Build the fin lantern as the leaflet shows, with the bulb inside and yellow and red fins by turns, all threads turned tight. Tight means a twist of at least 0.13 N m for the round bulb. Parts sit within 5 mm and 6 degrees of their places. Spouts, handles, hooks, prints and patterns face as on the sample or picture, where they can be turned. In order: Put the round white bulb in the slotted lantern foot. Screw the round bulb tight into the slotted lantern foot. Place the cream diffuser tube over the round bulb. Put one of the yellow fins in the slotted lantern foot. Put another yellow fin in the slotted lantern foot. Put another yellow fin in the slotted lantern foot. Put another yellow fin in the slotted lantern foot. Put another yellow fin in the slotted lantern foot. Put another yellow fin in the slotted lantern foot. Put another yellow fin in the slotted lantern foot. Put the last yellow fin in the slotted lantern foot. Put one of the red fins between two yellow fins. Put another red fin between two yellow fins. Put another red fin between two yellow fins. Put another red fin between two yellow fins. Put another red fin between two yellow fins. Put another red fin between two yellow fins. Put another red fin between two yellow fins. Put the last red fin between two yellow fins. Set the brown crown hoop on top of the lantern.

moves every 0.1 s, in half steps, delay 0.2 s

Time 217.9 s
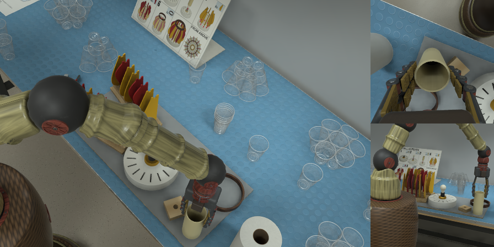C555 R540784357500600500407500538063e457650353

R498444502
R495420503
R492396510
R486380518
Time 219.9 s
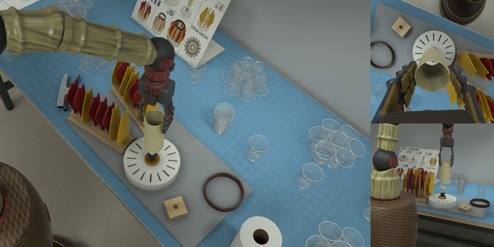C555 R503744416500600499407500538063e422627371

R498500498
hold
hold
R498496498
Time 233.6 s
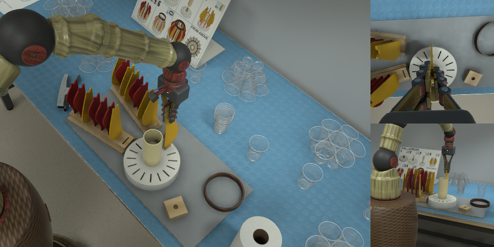C555 R516759431501600500570500428003e438639383

R499500496
R499504496
R499508496
R499508496
R499508496
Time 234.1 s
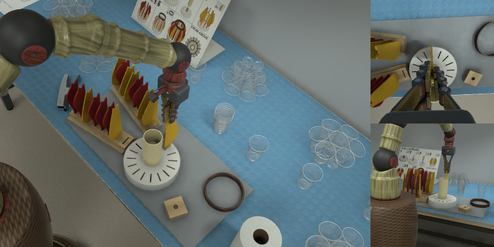C555 R517760431500600500570500428003e438639383

R499508496
R500508498
R500508498
R500508498
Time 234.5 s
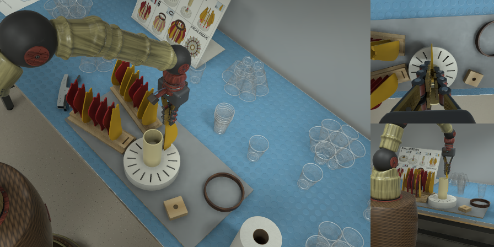C555 R517762430500600500570500428003e439640384

R500508498
R497508497
R497506497
R499504496
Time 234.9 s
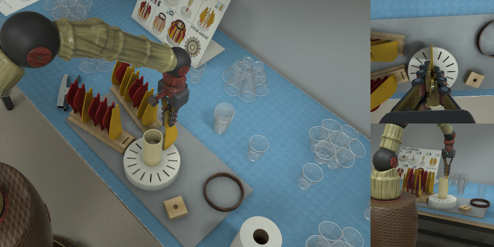C555 R517765431500600500570500428003e440641384

R500504498
hold
hold
R500498498
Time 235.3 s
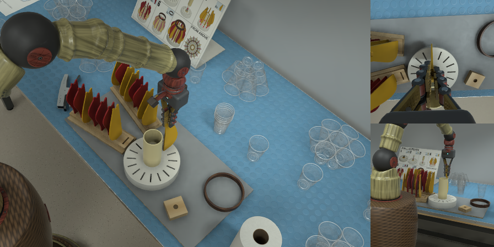C555 R517765431500600500570500428003e440642385

hold
hold
R499498496
R497496497
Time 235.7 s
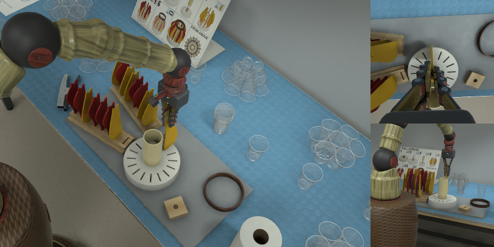C555 R517765431500600499570500428003e440642385

hold
hold
R500496498500500500500
R500496498500500500510
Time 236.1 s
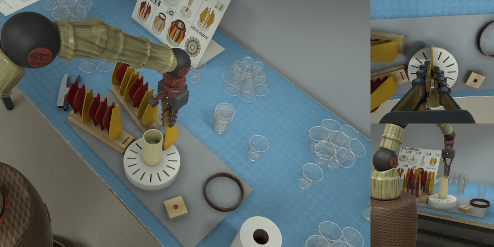C555 R517765431500600500570500428003e440641384

R499496496500500500508
hold
hold
hold
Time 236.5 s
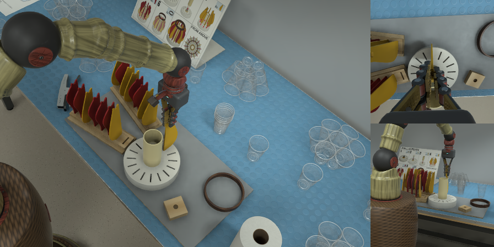C555 R517765431500600499570500428003e440641384

hold
R500496498
R500486498502500500500
R498470498
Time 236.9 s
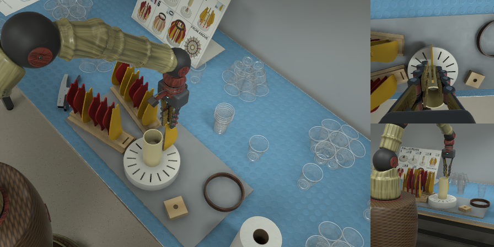C555 R517765431500600499570500428014e440641384

R496444501
R490432510500502500500
R475438543500508500500
R455458576500514500500
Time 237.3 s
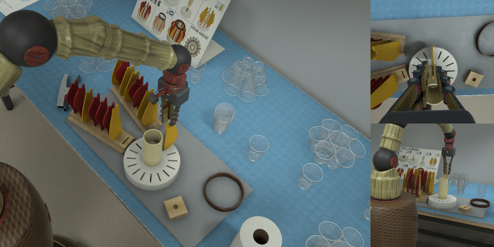C555 R516760431500600500570500428014e438639383

R446478598500516500500
R446488598500516500500
R453502582500514502500
R463510562500510502500
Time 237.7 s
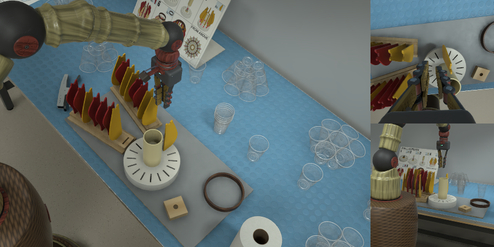C555 R509751444501600500564500423014e433637387

R476518532502506502500
R489520513502504500500
R496512501
hold
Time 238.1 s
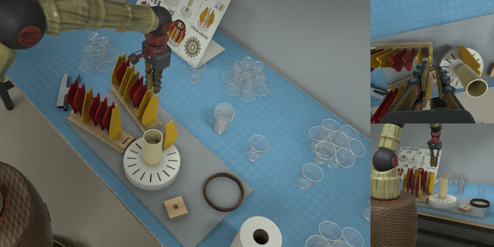C555 R502753458500600499558500418014e431639394

R499496496
hold
hold
R499506496
R501520496
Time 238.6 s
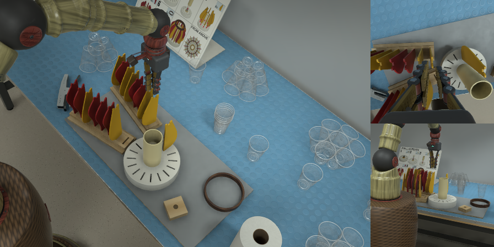C555 R501755459500600500557500418014e431640395

R501532496
R502536498
R498532498
R496524499
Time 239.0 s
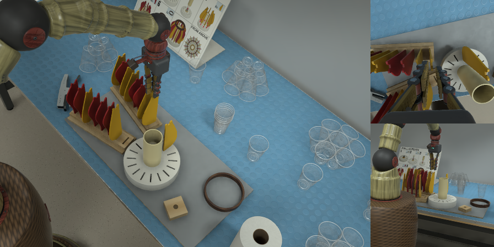C555 R502760458500600500557500418014e432641396

R496518501
R496518501
R494516501
R493512506
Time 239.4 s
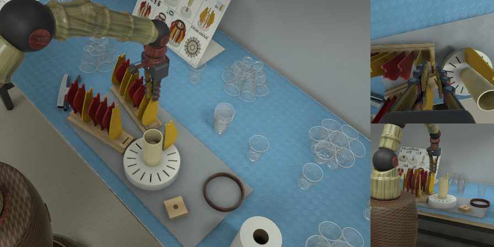C555 R502766459500600500557500418014e434644397

R493504506
R495500503
hold
hold
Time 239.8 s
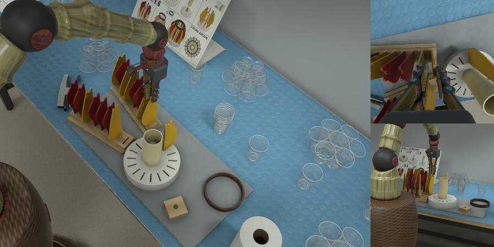C555 R501768461500600500557500418014e434645399

R499496496500500500486
hold
hold
hold
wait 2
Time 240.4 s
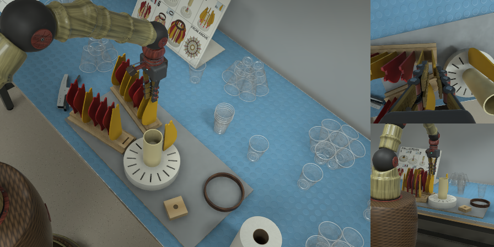C555 R500768461500600500557500418014e434645399

hold
hold
hold
hold
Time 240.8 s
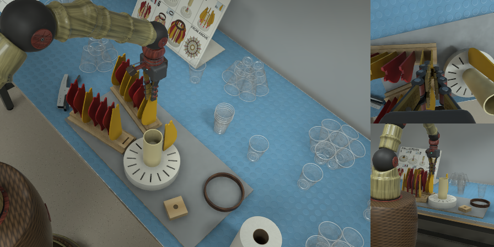C555 R500768461500600500557500418004e434645399

hold
hold
hold
R499486496
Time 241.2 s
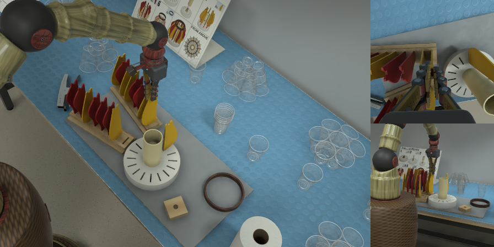C555 R500768461500600500557500418003e434645399

R499472496
R502446498500494500500
R503424497500486500500
R518402496500470500500
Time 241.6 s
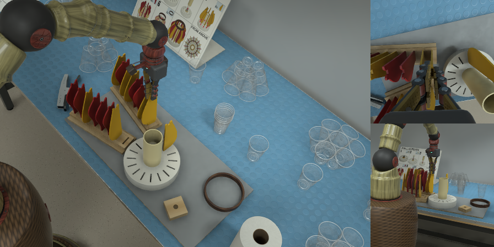C555 R500765460500600500557500418003e433643398

R535392490500456500500
R560396483500440502500
R583412475500428502500
R596438462500420502500
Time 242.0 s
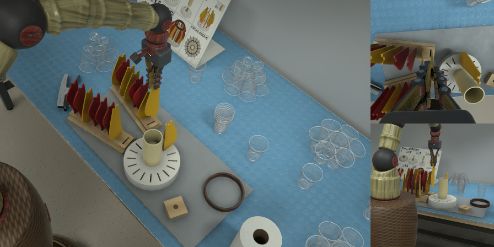C555 R504749460501600500571500430003e431639395

R600460451500416500500
R587484431500416498500
R567500417500418498500
R541516399502418498500
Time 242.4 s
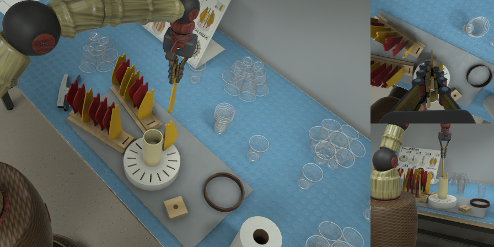C555 R521736454499600500597501476003e440642392

R519528385502416500500
R495540378500420500500
R477546380498428500500
R457550391498444498500
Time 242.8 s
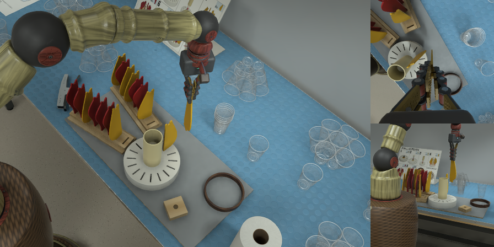C555 R532739435500600501595500532003e443641384

R439548401500462500500
R433544419500478500500
R438540436
R458538460
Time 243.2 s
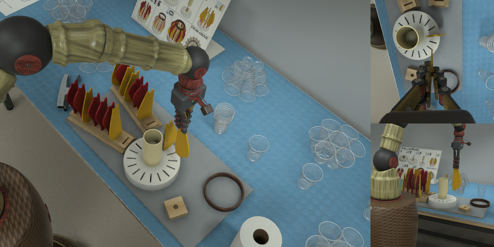C555 R523750411500600501573499568003e435634372

R479536480
R494524493
hold
hold
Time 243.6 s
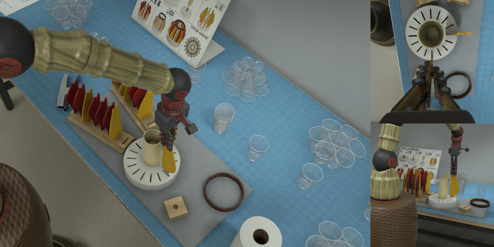C555 R516757404500600501572500570003e434633370

hold
hold
hold
hold
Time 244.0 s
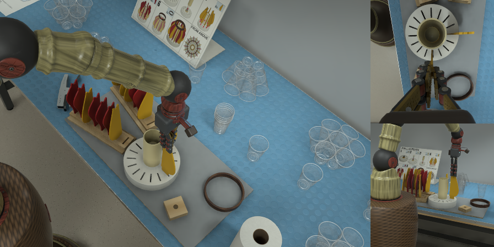C555 R515759404500600500572500570003e434634370

R500498500
R500498500
hold
hold
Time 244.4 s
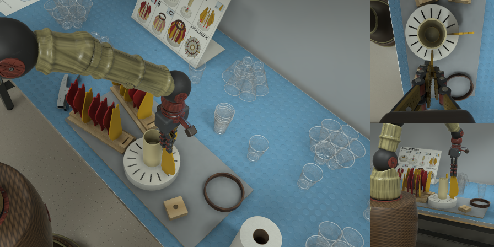C555 R516759404500600500572500570003e434634370

hold
R502498498
R503500497
R503504497
R502508498
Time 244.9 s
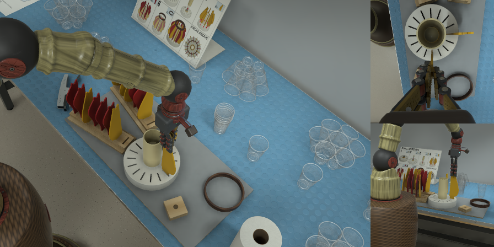C555 R516759404500600500572500570003e434634370

R500508498
R500508498
R497508497
R497512497
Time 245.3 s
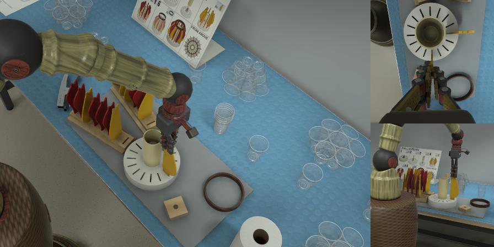C555 R517761404500600500572500570003e435635371

R497516497
R498522498
R502498498
R499498496
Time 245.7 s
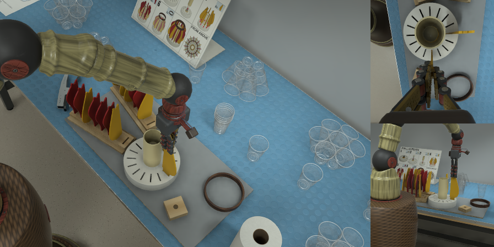C555 R517761404500600501572500570003e436635371

hold
R495498497
hold
hold
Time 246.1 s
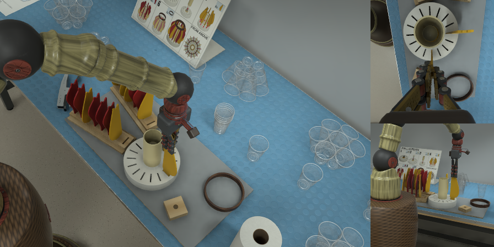C555 R517761404499600500572500570003e436635371

R497492497
R498486498
hold
hold
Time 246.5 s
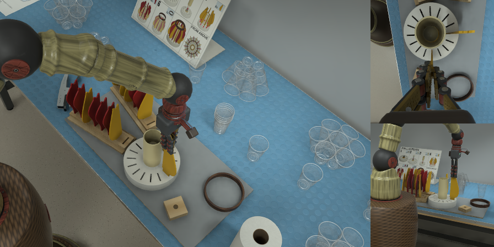C555 R517761404500600500572500570003e435635371

R497496497
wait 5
R497496497
hold
hold
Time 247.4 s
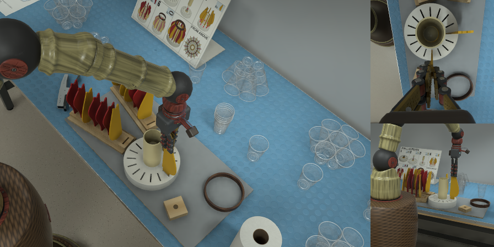C555 R516760404500600500572500570003e435634371

hold
R500498498
R500502500
R500506500
R498508498
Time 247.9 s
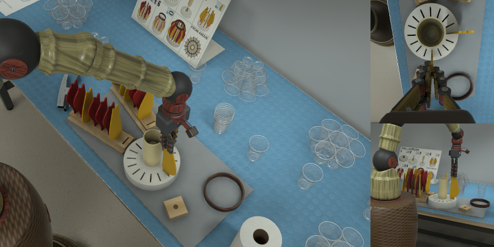C555 R517760404500600500572500570003e435634371

R498508498
R498506498
R500506498
R500506498
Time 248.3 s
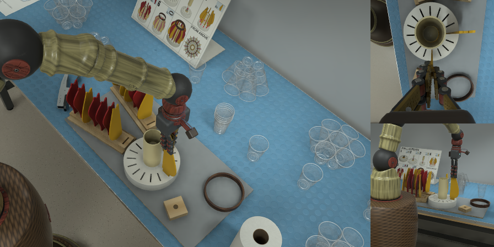C555 R516762404500600500572500570003e436635371

R499508496
R498508498
R498506498
R498506498
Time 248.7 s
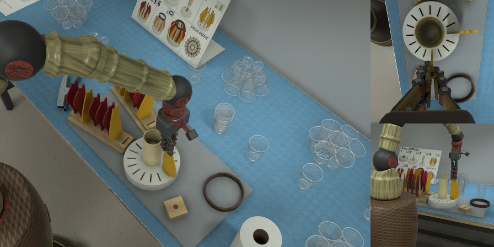C555 R517764404500600500572500570003e437636371

R498504498
hold
hold
hold
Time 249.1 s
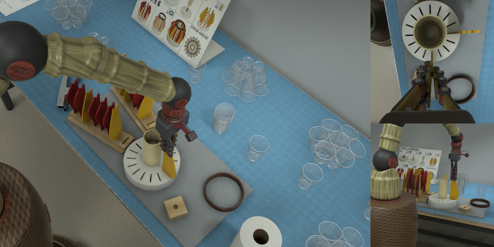C555 R517766404500600500572500570003e437636372

R500498498500500500510
R500498498500500500508
hold
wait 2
R497496497
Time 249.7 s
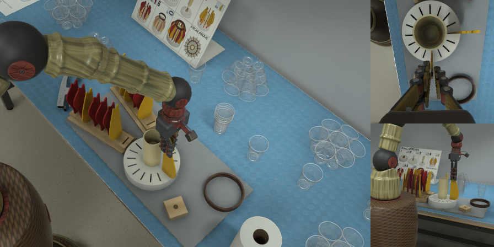C555 R517766404500600500572500570012e437637372

R497494497
R498482498
R498464498
R495440503500504500500
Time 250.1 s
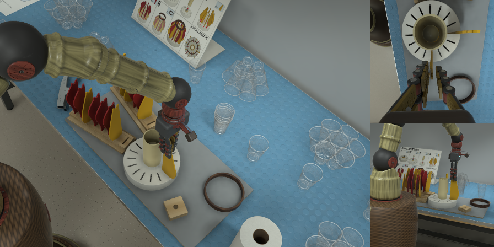C555 R516766404500600500572500570014e437636372

R482426512500514500500
R451442538500538500500
R420468563500562500500
R401492580500576500500
